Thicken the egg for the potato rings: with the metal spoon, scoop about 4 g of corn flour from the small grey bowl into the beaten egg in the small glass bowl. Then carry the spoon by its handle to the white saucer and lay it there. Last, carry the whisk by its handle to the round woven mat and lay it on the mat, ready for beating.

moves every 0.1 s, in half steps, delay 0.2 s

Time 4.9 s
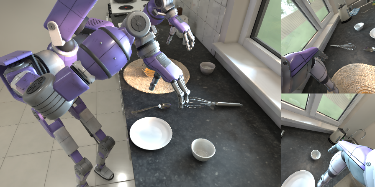C539 R519599373500600500581500441096t515488623i521606624m504606625r487607622e440582352 L544613486500600500419500559096t515512623i521394624m504394625r487393622e495616544

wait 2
Li501500500r500511501
R500500500 Li502500500m501500500r500542494
Li502500500m502500500r502563467
Lr503551448
Lr503524456
Lr501504478
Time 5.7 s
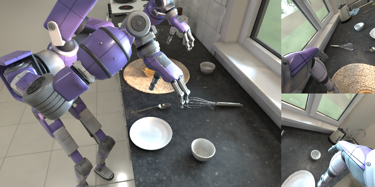C539 R519599373500600500581500441096t515488623i521606624m504606625r487607622e440582352 L544613486500600500419500559096t515512623i523395624m505394625r488449603e495616544

Lr500501493
Lr500499496
Lr500499497
L503500497
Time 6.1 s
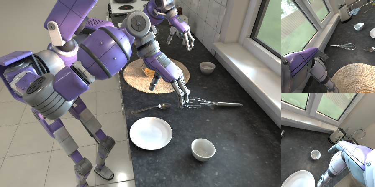C539 R519599373500600500581500441096t515488623i521606624m504606625r487607622e440582352 L544613486500600500419500559096t515512623i523394624m506394625r490461569e495616544

L508500493497498497500
L512498487494496496500
L515498483493494494500e506506493
L522496478491494493500e511508489
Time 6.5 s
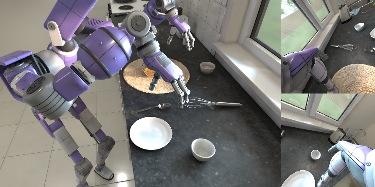C539 R519599373500600500581500441096t515488623i521606624m504606625r487607622e440582352 L545613485501600498418502558096t515512623i523394624m506394625r490460566e495616544

L526496472490492491500e511510489
L528494467487492488500e509506490
L530490462484490487500e512506487
L532488457483490485500e515508483
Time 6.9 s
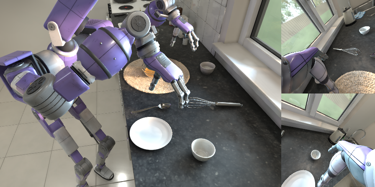C539 R519599373500600500581500441096t515488623i521606624m504606625r487607622e440582352 L550612480507599492416510553096t515512623i523394624m506394625r490460566e497617542

L536482451482492481500e517506483
L534478445479494480500e518506480
L534474439477494481500e521508477
L530466434477496479500e521502477
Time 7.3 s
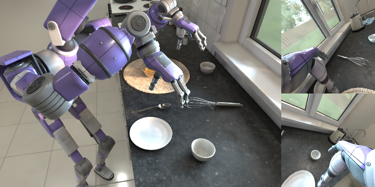C539 R519599373500600500581500441096t515488623i521606624m504606625r487607622e440582352 L558609470519596481415526546096t515512623i523394624m506394625r490460566e500618539

L527462429475498476500e521500477
L521456425474502474500e521498477
L513452419474506474500e522494474
L505446416475508471500e522488474
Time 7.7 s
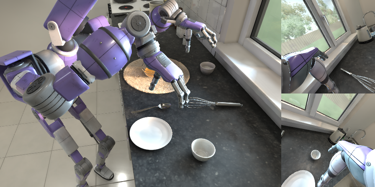C539 R519599373500600500581500441096t515488623i521606624m504606625r487607622e440582352 L565601455534588466419546538096t515512623i523394624m506394625r490460566e505617534

L496444415475510471500e521484477
L486440411475516469500e519480477
L477440415477520468500e517476478
L468438416481522464500e516472481
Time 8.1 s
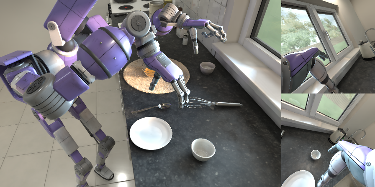C539 R519599373500600500581500441096t515488623i521606624m504606625r487607622e440582352 L566589437547572450433567533096t515512623i523394624m506394625r490460566e510614528

L464438420487526458500e515468479
L465436428496528446500e511466485
L467440440505528431500e506464493
L471450455515526419500e502464495
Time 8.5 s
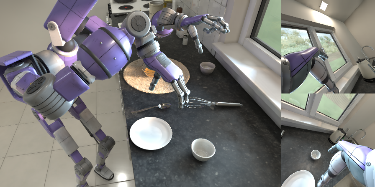C539 R519599373500600500581500441096t515488623i521606624m504606625r487607622e440582352 L560575418555551434461586534096t515512623i523394624m506394625r490460566e513607523

L474462467523522411500e500470500
L480478478526518410500e499474503
L484494487528516409500
L486506493530514413500
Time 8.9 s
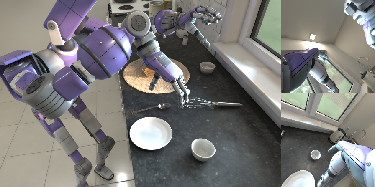C539 R519599373500600500581500441096t515488623i521606624m504606625r487607622e440582352 L554564409565524428521586547096t515512623i523394624m506394625r490460566e514601523

L488518498531514416500
L493528503532514425500
L494538507533514431500
L496544510529514439500e494488507
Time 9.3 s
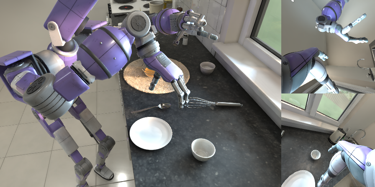C539 R519599373500600500581500441096t515488623i521606624m504606625r487607622e440582352 L551565408564498424569543558096t515512623i523394624m506394625r490460566e512596524

L499546513528514446500e494488507
L500546517527514450500e494488507
L501544519524512458500e495486504
L503538518523512465500
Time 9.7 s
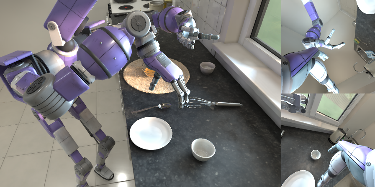C539 R519599373500600500581500441096t515488623i521606624m504606625r487607622e440582352 L550574410553489416584496554096t515512623i523394624m506394625r490460566e511594526

L503534518521510472500
L503530514516508481500
L503522512511506485500
L501514508509504490500
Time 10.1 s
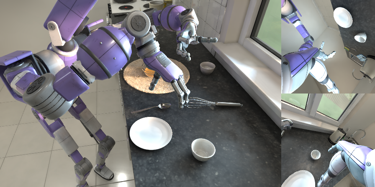C539 R519599373500600500581500441096t515488623i521606624m504606625r487607622e440582352 L550582413543491410584467544096t515512623i523394624m506394625r490460566e511593527

L501506504505502496500
L501502502
L500500500500500500500
hold
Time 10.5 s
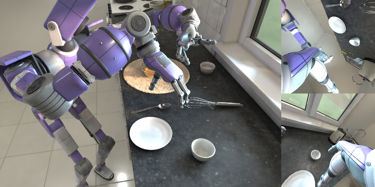C539 R519599373500600500581500441096t515488623i521606624m504606625r487607622e440582352 L550585415540492409583460540096t515512623i523394624m506394625r490460566e510593527

hold
R473498485 L493510503507504497500t500495501i500508501m500505500e499488498
R442496469 L487520505517510493500t500490501i500514501m500511500
R418492455e425492448 L478526504524514490500t500489501i501514501m500512500
R406492449e409490446 L474532504530516488500t500487500i501511500m500512500
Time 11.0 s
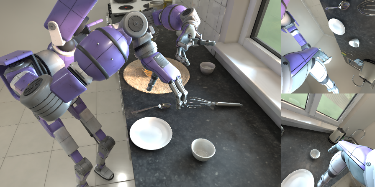C539 R513598370500600500581500441096t515488623i521606624m504606625r487607622e435583348 L549587416537496407583456535091t515507624i523403626m506399625r490460566e510591527

R404492448 L474534506530516488500t500488500i500511500m500512500
R400492445e400500456 L475536508532516487500t500488500i500511500m500512500
R398492444e393496463 L474536506532518487500t500487500i500511500m500512500
R399490446e398504472 L474534506530518488500t500488500i500512500m500512500
